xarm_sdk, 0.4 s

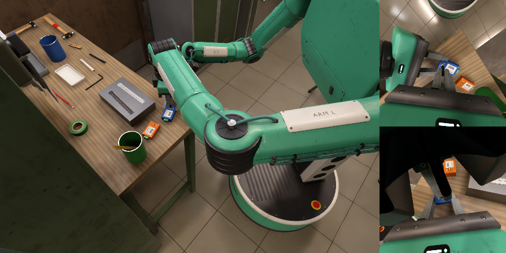R 578 -120 19, 34 71 -61, 90 -44 -1, 39. L 582 -113 67, 1 1 -100, 19 98 1, 7. Base. Camera 576 446 722, -6 -55 -83, -99 15 -2
right.set_servo_cartesian([577.6, -119.8, 19.3, -179.4, -52.2, 63.4])
right.set_gripper_position(301)
left.set_servo_cartesian([581.7, -113.2, 67.1, 179.2, 0.4, 169.2])
left.set_gripper_position(56)
base.move(0.0, 0.0, 0.0)

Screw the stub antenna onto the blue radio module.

right.set_servo_cartesian([577.8, -119.5, 18.4, -179.0, -52.0, 63.1])
right.set_gripper_position(232)
left.set_servo_cartesian([582.3, -113.1, 67.0, 179.0, -0.1, 131.3])
left.set_gripper_position(36)
base.move(0.0, -0.1, 0.0)
